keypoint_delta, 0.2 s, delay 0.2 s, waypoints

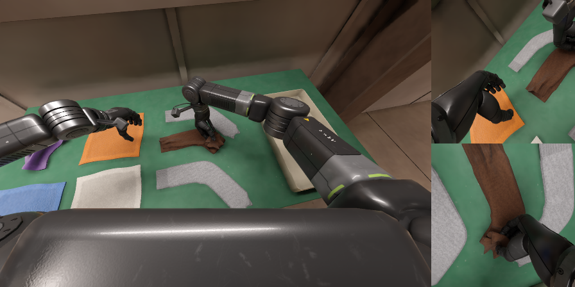R -18 549 329, 56 61 -56, -44 79 43, 21, tips 15 29 124, 21 64 125, 4 66 126, -13 65 121, -27 67 109. L -307 455 306, 0 100 0, -10 0 -100, 55, tips 15 -12 124, 21 -82 125, 4 -82 125, -13 -82 122, -28 -85 110. Base. Head 0 60. Camera 1405, 0 88 48, 100 0 0

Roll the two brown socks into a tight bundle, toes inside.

R484482516505491495494510506t500492500i500508500m500506499r500508500l500508500 L500500499500499497500499506t500500500i500500500m500500500r500500500l500500500 B500501500 E501499
